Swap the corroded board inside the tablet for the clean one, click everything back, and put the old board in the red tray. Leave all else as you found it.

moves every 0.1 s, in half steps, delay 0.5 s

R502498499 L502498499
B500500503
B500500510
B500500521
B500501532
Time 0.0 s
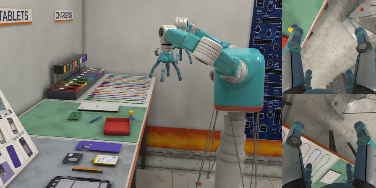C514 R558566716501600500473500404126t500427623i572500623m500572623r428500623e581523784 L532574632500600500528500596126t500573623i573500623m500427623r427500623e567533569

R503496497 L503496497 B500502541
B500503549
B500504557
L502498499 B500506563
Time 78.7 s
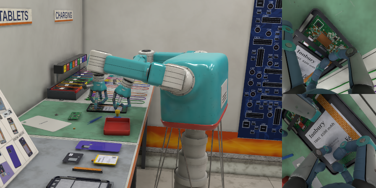C514 R473620645464593501593536496006t500500623i519500591m500519591r481500591e510563715 L450618657500600500400500505003t500509612i589500614m500492612r410500614e458551585

R547494494t500501499 L436496425500512500500
R535506496 L436498425498512501500i501500500r499500499
R513518500 L437498427498512501500
R502522499 L435500427500512500500
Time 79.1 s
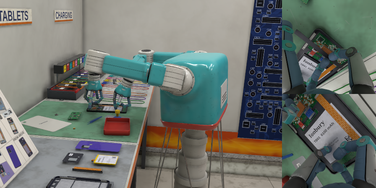C514 R474619646466594501594534496007t500499624i519500591m500519591r481500591e510563715 L441616648500600500401500512003t500509612i589500614m500492612r410500613e455550575

R504528499 L435498427500514500500i501500499r501500500
R504530501 L437502427500514500500i502500498
L438506430500512500500
Rt500499501 L451514445500512500500
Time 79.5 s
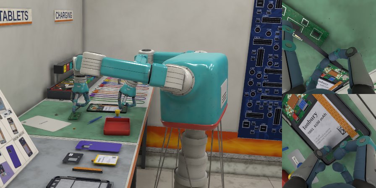C514 R480619645465594501594535496006t500500623i519500591m500519591r481500591e511563716 L426616632500600500402500522003t500509612i590500614m500492612r410500614e454551564

L469520464500512500500
L483520482
Rt500498502 L494516496498502501500
L498512501
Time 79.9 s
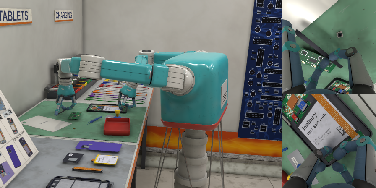C514 R480620645464593501593536496005t500501622i519500591m500519591r481500591e511564716 L412616616500600500405500532003t500509612i589500614m500492612r410500613e454553556

L498508501t500498499i503500498m500503498
L500508500t500499499i501500499m500501499
Rt500497502 L500506500t500501500i501500500m500499500
L500504500t500503500i499500501m500498500
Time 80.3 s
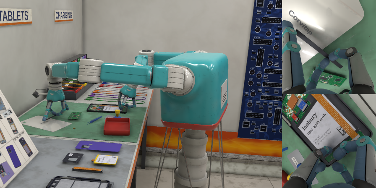C514 R480620645464593501593536496005t500501622i519500591m500519591r481500591e511564716 L406621609501600500407501538003t500509612i589500615m500492612r411500613e453556555

Lt500504500i499500501m500496500
Rt500497503 Lt500505500m500495500
L498500501502500499500t500505500i502500499m500494500r498500499
L498496501r497500498
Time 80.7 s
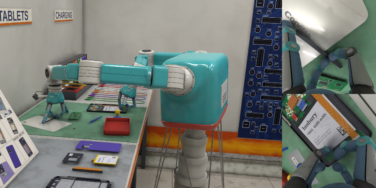C514 R480620645464593501593536496005t500501622i519500591m500519591r481500591e511564716 L406623609500600500408501538003t500509612i590500614m500492612r411500613e453557556

L500494500i507500494m500497499r495500496
Rt500496502 L500490500i508500493r495500496
L498488501i506500495
L498490501i502500498
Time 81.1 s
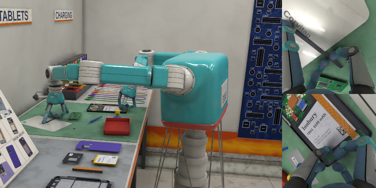C514 R480619645464593501593536496005t500501623i519500591m500519591r481500591e511564716 L406623609500600499408500538011t500513612i590500614m500488612r410500613e453557556

Rt500496503
Rt500496503
hold
Rt500495503 L501498502500504500500t500499499
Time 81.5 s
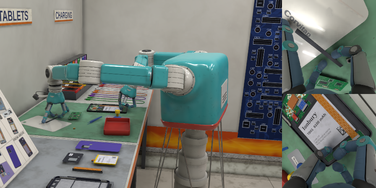C514 R480619645464593501593536496005t500501623i519500591m500519591r481500591e511564716 L406622609500600500408500538017t500516612i596500609m500485611r405500610e453556555

R503528503 L509488507500516500500t500497498i499500501m500504498r501500501
R503526503 L520478516500528500500t500497499i501500500m500502500r500500501
L533480529499534498500t500498499i499500501m500503499r501500501
L544488536501536497500t500497498i497500503m500505497r504500503
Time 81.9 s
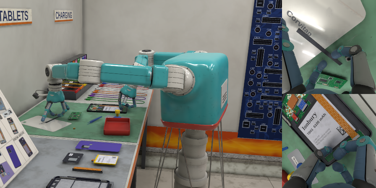C514 R480619645464593501593536496005t500501623i519500591m500519591r481500591e511564716 L406621609500600500408500538018t500516612i596500609m500485611r404500608e453556555

L550494540502536499500t500499500i499500500m500501500r501500500
L550496540500536500500t500498499i500500499m500503498r500500499
Rt500495502 L552498539499536498500t500501502i503500497m500498502r496500496e500492513
L552500539501534497500i502500498m500498502e500494513
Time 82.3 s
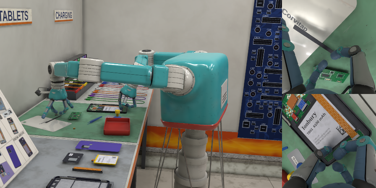C514 R480619645464593501593536496006t500500623i519500591m500519591r481500591e511563716 L410618613501600500416501554013t500513610i596500608m500487610r404500608e453554555

L550500540501534497500i502500498e500498517
Rt500496502 L550500542502536499500i502500498e499500522
L550500542500536500500i502500498e501498521
Rt500497502 L550500540499534498500i502500498
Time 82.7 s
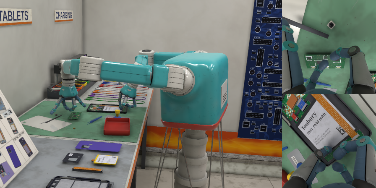C514 R480619645464593501593536496006t500500623i519500591m500519591r481500591e510564716 L422617621501600500434501575009t500511610i592500612m500489609r409500613e454552557

L550500540501534497500i502500498
L550498540501536497500
L552498539502536499500
L550500540502534499500i504500497
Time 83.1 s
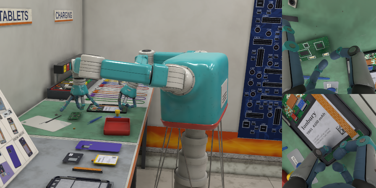C514 R480620645464593501593536496007t500499623i519500591m500519591r481500591e511563716 L433617630502600500457500590012t500513611i591500613m500487611r408500612e454552561

Rt500498503 L538502531500534500500
L527504522499532498500
L515502512499520498500i503500497
Rt500497502 Li503500497
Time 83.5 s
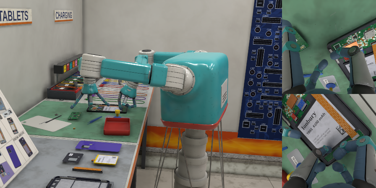C514 R480620645464593501593536496007t500499623i519500591m500519591r481500591e511563716 L445617639503600500483500598012t500513611i590500614m500487611r408500612e454552567

Rt500496502 Li503500497
Li502500498
hold
hold
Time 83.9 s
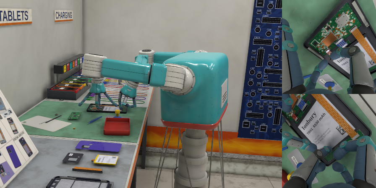C514 R480619645464593501593536496006t500500624i519500591m500519591r481500591e511563716 L452618644504600499504500600012t500513611i593500611m500487611r408500612e454553572

Li504500496
L497500499
hold
Rt500497501 L498500501
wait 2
L500512500
Rt500498502 L500522500500498500500
L500522500
L500516500
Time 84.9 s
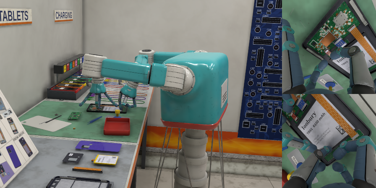C514 R480619645464593501593536496006t500499624i519500591m500519591r481500591e511563716 L451618644504600499504500600012t500513611i592500612m500487611r408500612e454553572

L500510500
L500506500
hold
Lt500496500m500503501
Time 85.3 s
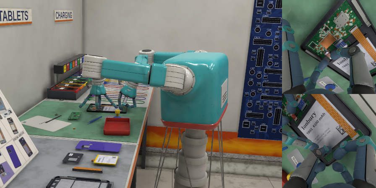C514 R480619645464593501593536496006t500499623i519500591m500519591r481500591e511563716 L451621643504600499503500600012t500513611i592500612m500487611r408500612e454555572

Rt500498501 Lt500495500
Lt500495500m500503501
Lt500500499m500504501
L497506499t500501500m500502501
Rt500499502 Lt500497498i503500497m500502498
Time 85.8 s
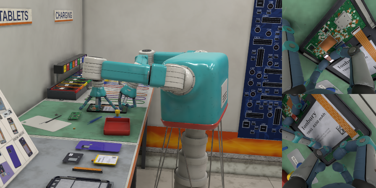C514 R480619645464593501593536496006t500500623i519500591m500519591r481500591e511563716 L452623644503600499503500600011t500513611i592500612m500488610r408500612e454556572

Lt500495497i501500499m500504497r499500499
L498500501i498500501r502500501
L499494498t500496498i497500502r503500503
L499484498i497500502r503500502
L499478498r502500502
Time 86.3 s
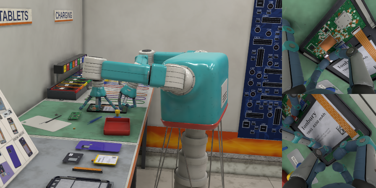C514 R480619645464593501593536496006t500500623i519500591m500519591r481500591e511563716 L452623644503600499503500600005t500509611i592500612m500491610r408500612e454556572

hold
Li502500499r503500502
L498498501
hold
L499496498500498500500
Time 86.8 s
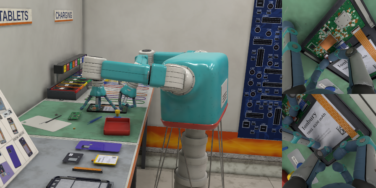C514 R480619645464593501593536496005t500500623i519500591m500519591r481500591e511563716 L452620643503600499503500600003t500507610i586500617m500491610r412500615e454554572

Rt500497501 L496490476500486500500t500498499i502500499m500503498r501500501
L493482449500474500500t500499499i502500498m500502498
L488486424500468500500i503500498r499500499
L485494408500468500500m500502499r495500497
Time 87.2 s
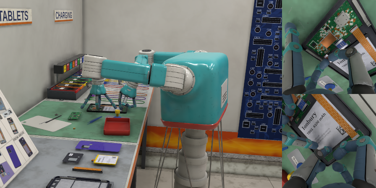C514 R480619645464593501593536496005t500501623i519500591m500519591r481500591e511563716 L451619643503600500503500600003t500507610i585500617m500491610r414500617e454554572

L485498401498468501500i500500499m500501499r495500496
Re501514502 L485498401498468501500t500499500i502500499r494500495e514482411
Rt500498502 L485498401498468501500
L485498401499468503500i501500500r495500496
